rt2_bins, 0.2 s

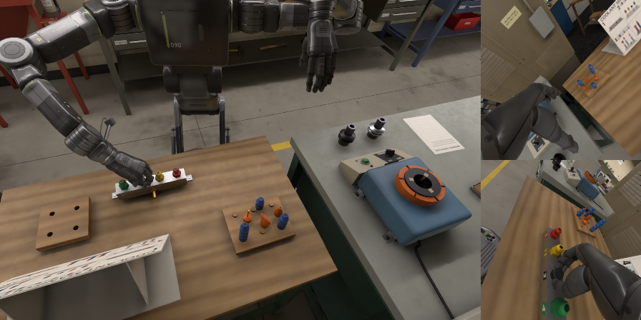R 457 -158 898, 0 0 -100, 20 98 0, 19, tips 16 29 124, 25 64 125, 6 63 126, -10 43 56, -22 42 51. L 335 351 1223, 0 0 -100, -100 0 0, 96, tips 15 12 123, 21 -106 124, 4 -106 125, -13 -107 122, -28 -104 102. Base. Camera 967 97 1640, -62 9 -78, 7 100 6

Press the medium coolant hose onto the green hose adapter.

0 128 128 128 127 128 129 242 127 120 131 129 133 129 128 133 130 128 128 128 128 128 128 128 128 128 128 128 128 0 128 128 128 128 128 128 128 128 128 128 128 128 128 128 128 128 128 128
